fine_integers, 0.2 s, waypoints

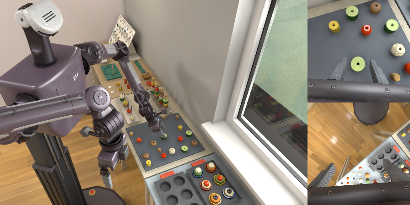R 388 -213 478, 0 0 -100, 0 100 0, 110. L 416 363 60, 48 12 -87, 23 -97 0, 50. Base. Camera 636 -639 1166, -21 73 -65, 96 27 0
38849,-21273,47806,-8,-31410,8,11000,41630,36252,5991,-29552,-3510,-7884,5001,0,0,0

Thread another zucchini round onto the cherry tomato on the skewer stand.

38949,-21274,47773,-10,-31413,0,11000,41749,36236,4165,-29542,-3498,-7899,4501,-1,-11,-2
